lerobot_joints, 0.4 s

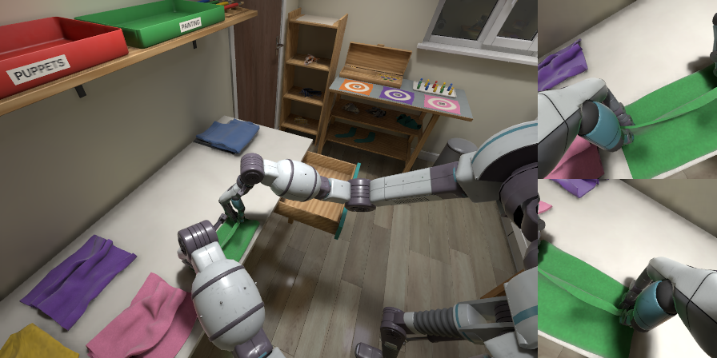R joints 63 13 -30 84 26 -93 32, 801 -69 844, -30 11 -95, 95 0 -31, 0, tips 20 44 154, 30 63 154, 6 63 153. L joints 66 27 -38 86 39 -87 34, 801 150 845, -30 -11 -95, -95 0 30, 2, tips 19 -49 153, 31 -65 156, 6 -79 151. Torso joints 480. Base. Camera 462 468 1649, 27 -68 -68, -91 -40 4
{"right_j1.pos": 62.7, "right_j2.pos": 13.3, "right_j3.pos": -29.7, "right_j4.pos": 84.1, "right_j5.pos": 25.6, "right_j6.pos": -93.5, "right_j7.pos": 31.5, "right_grip.pos": 0, "right_thumb_x.pos": 19.6, "right_thumb_y.pos": 44.2, "right_thumb_z.pos": 154.0, "right_index_x.pos": 30.4, "right_index_y.pos": 62.7, "right_index_z.pos": 154.3, "right_middle_x.pos": 6.2, "right_middle_y.pos": 62.7, "right_middle_z.pos": 153.2, "left_j1.pos": 66.1, "left_j2.pos": 26.6, "left_j3.pos": -37.9, "left_j4.pos": 85.7, "left_j5.pos": 39.1, "left_j6.pos": -87.3, "left_j7.pos": 34.5, "left_grip.pos": 2, "left_thumb_x.pos": 19.5, "left_thumb_y.pos": -49.4, "left_thumb_z.pos": 152.9, "left_index_x.pos": 30.5, "left_index_y.pos": -64.6, "left_index_z.pos": 155.6, "left_middle_x.pos": 6.4, "left_middle_y.pos": -78.9, "left_middle_z.pos": 151.2, "t1.pos": 479.9, "forward.pos": 0.0, "left.pos": 0.0, "turn_left.pos": 0.0}

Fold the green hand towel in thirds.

{"right_j1.pos": 62.9, "right_j2.pos": 13.9, "right_j3.pos": -30.3, "right_j4.pos": 84.3, "right_j5.pos": 25.8, "right_j6.pos": -91.9, "right_j7.pos": 31.9, "right_grip.pos": 1, "right_thumb_x.pos": 21.1, "right_thumb_y.pos": 45.9, "right_thumb_z.pos": 153.1, "right_index_x.pos": 30.1, "right_index_y.pos": 71.0, "right_index_z.pos": 154.5, "right_middle_x.pos": 5.7, "right_middle_y.pos": 71.8, "right_middle_z.pos": 154.5, "left_j1.pos": 65.9, "left_j2.pos": 26.6, "left_j3.pos": -38.0, "left_j4.pos": 85.7, "left_j5.pos": 38.2, "left_j6.pos": -86.0, "left_j7.pos": 34.4, "left_grip.pos": 9, "left_thumb_x.pos": 21.3, "left_thumb_y.pos": -39.8, "left_thumb_z.pos": 153.1, "left_index_x.pos": 30.1, "left_index_y.pos": -75.8, "left_index_z.pos": 153.8, "left_middle_x.pos": 5.4, "left_middle_y.pos": -75.3, "left_middle_z.pos": 154.4, "t1.pos": 480.2, "forward.pos": 0.0, "left.pos": 0.0, "turn_left.pos": 0.0}
